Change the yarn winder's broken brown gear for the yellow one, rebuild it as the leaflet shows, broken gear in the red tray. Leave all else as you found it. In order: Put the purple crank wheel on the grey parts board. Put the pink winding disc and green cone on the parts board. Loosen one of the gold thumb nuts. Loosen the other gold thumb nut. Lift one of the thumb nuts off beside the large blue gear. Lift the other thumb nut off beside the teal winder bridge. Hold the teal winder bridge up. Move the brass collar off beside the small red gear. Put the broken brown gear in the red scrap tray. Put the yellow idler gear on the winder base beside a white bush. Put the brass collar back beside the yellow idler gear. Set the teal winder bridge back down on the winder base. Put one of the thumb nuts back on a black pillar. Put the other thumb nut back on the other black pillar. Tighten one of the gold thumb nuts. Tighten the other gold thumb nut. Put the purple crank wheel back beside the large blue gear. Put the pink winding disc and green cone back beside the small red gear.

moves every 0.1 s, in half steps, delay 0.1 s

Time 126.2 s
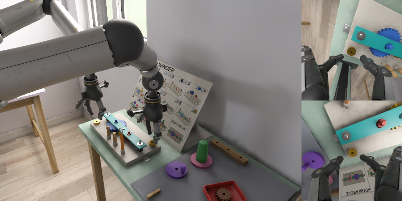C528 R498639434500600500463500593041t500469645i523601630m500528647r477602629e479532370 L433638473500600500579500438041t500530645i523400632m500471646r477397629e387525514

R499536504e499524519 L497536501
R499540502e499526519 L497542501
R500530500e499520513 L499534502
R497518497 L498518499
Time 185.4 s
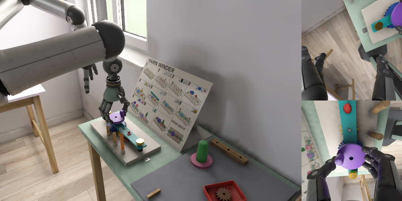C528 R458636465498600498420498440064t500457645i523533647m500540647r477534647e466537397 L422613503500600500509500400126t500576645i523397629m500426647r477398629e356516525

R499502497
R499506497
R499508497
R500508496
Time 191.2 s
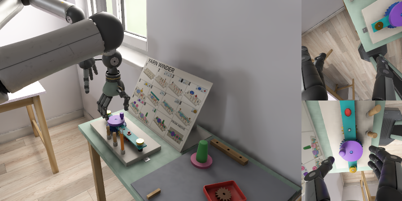C528 R459628464498600499419498441092t500444645i523552647m500554647r477552647e466530396 L422613503500600500509500400126t500576645i523397629m500426647r477398629e356516525

R551482453500530500500
R559494448500534500500i500501500
R563498445500536500500
R560498446500536500500
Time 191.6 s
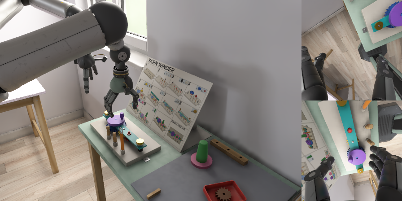C528 R469622456498600499409498460092t500445645i523553647m500554647r477554647e471526386 L422613503500600500509500400126t500576645i523397629m500426647r477398629e356516525

R559498444500538500500
R560498446500536500500e518498455
R561498449500536500500e510488465
R564498452498536499500e508494469
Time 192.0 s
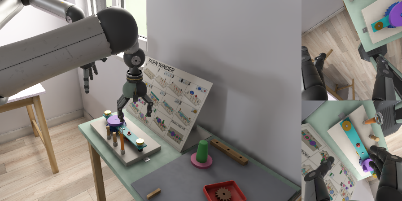C528 R483622444498600500401498486092t500445645i523554647m500554647r477554647e476526374 L422613503500600500509500400126t500576645i523397629m500426647r477398629e356516525

R565498455500534500500e510506474
R571498457500536500500e510508476
R569498463500536500500
R572498466500536500500
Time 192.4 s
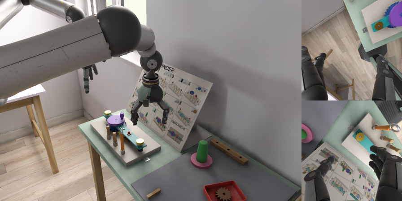C528 R498622435498600500401498514092t500445645i523554647m500554647r477554647e479526367 L422613503500600500509500400126t500576645i523397629m500426647r477398629e356516525

R572498466500536500500
R572498464498536499500
R572498466498534499500
R571498468501534498500
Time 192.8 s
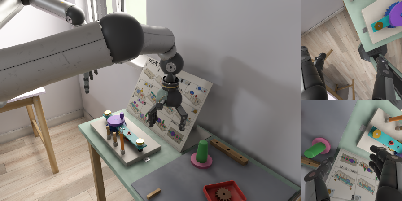C528 R514622427497600500409497541092t500445645i523554647m500554647r477554647e480529365 L422613503500600500509500400126t500576645i523397629m500426647r477398629e356516525

R572498466501536498500
R570500465500536500500
R569500467500536500500
R564506469498536499500
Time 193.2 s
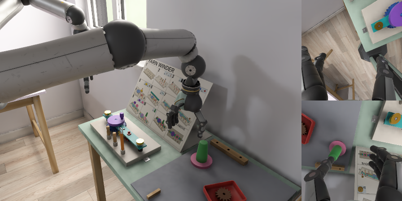C528 R530622420498600501423497564092t500445645i523554647m500554647r477554647e480533368 L422613503500600500509500400126t500576645i523397629m500426647r477398629e356516525

R556518473499534497500
R537542482501520498500
R520564488
R505560493
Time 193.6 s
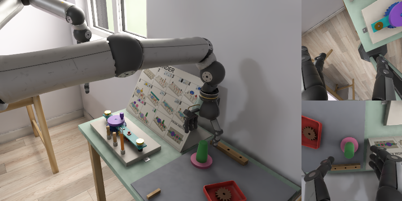C528 R543627415498600502440497580092t500445645i523554647m500554647r477554647e478543378 L422613503500600500509500400126t500576645i523397629m500426647r477398629e356516525

R498542495
R495520496
hold
hold
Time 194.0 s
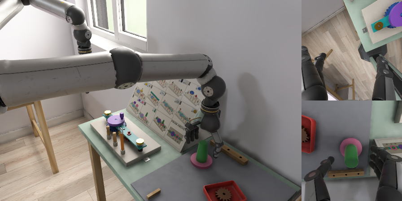C528 R544637414498600502440498580092t500445645i523554647m500554647r477554647e477550381 L422613503500600500509500400126t500576645i523397629m500426647r477398629e356516525

hold
hold
R493498495
R491498494
hold
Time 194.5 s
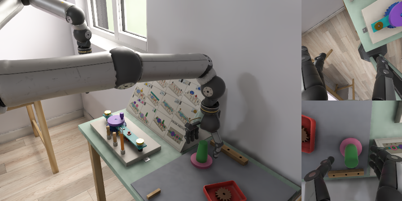C528 R544637414498600502440498580092t500445645i523554647m500554647r477554647e477550380 L422613503500600500509500400126t500576645i523397629m500426647r477398629e356516525

hold
hold
R495518496
R494538493
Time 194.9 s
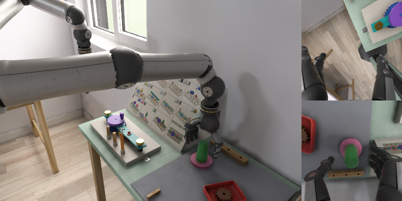C528 R544637414499600502440498580092t500445645i523554647m500554647r477554647e478550380 L422613503500600500509500400126t500576645i523397629m500426647r477398629e356516525

R493548495
R495550496
R497544497
R495536496
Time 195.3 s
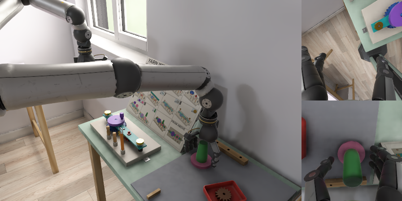C528 R544648414498600501440498580092t500445645i523554647m500554647r477554647e477556382 L422613503500600500509500400126t500576645i523397629m500426647r477398629e356516525

R494518498
hold
hold
hold
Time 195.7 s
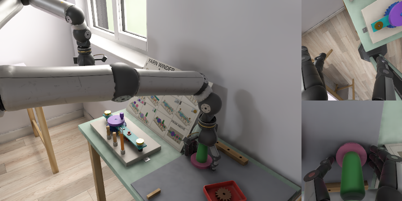C528 R544651414499600501440499580093t500444645i523554647m500554647r477554647e476560383 L422613503500600500509500400126t500576645i523397629m500426647r477398629e356516525

Rt500504501i500497500m500498500r500498500
R495502496502500501500t500508501i500494500m500495500r500494500
Rt500511501i500491500m500491500r500491500
Rt500512500i500489500m500490500r500489500
Ri500488500m500489500r500489500
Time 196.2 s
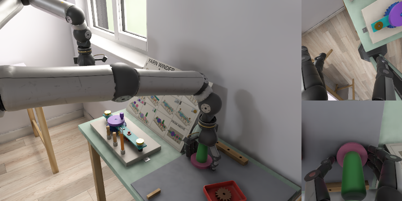C528 R544651414500600501440499580084t500446645i523547647m500548647r477547647e476560383 L422613503500600500509500400126t500576645i523397629m500426647r477398629e356516525

Rt500511500i500488500m500495500r500489500
Rt500511500i500488500m500503500r500488500
Rt500511500i500493500r500488500
Rt500499500i500502500r500488500
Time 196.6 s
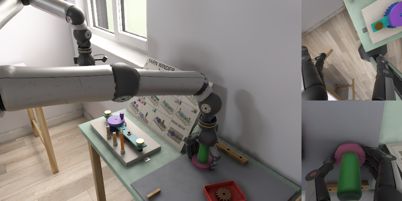C528 R544651414499600501440499580074t500451645i523536647m500543647r477534647e476560383 L422613503500600500509500400126t500576645i523397629m500426647r477398629e356516525

Rt500506500i500497499m500496499r500498499
R493504495t500517499i500491498m500488499r500495498
Rt500528496i500487497m500484498r500491497
Rt500529496i500487497m500487498r500488497
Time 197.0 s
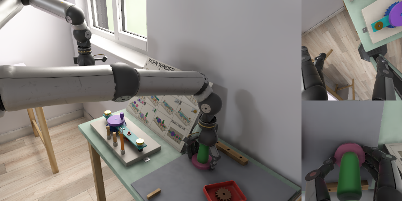C528 R544651414499600501440499580070t500451645i523535646m500539646r477533647e476560383 L422613503500600500509500400126t500576645i523397629m500426647r477398629e356516525

Rt500530496i500485498m500488499r500487498
hold
Rt500529496
hold
R493496497
R493484497
R493464497
R495444496
